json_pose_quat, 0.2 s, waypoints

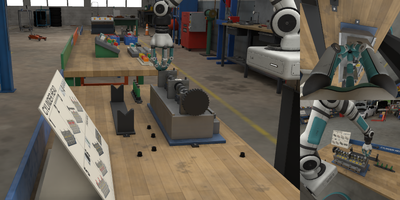R 511 -229 193, 0 0 -100, -69 72 0, 12, tips 0 -14 147, 13 -5 147, 9 11 148, -8 11 148, -13 -4 147. Base. Camera 825 1316 466, -16 -95 -26, -99 17 1
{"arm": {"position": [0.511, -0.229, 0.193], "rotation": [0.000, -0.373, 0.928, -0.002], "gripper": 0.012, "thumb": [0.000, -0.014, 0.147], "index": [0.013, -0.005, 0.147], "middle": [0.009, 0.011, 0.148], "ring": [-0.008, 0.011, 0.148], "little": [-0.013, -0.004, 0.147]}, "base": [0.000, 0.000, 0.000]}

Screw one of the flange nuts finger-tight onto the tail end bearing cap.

{"arm": {"position": [0.511, -0.229, 0.192], "rotation": [0.000, -0.176, 0.984, -0.002], "gripper": 0.000, "thumb": [0.000, -0.005, 0.142], "index": [0.003, -0.001, 0.141], "middle": [0.001, 0.002, 0.141], "ring": [-0.001, 0.001, 0.141], "little": [-0.004, -0.002, 0.141]}}
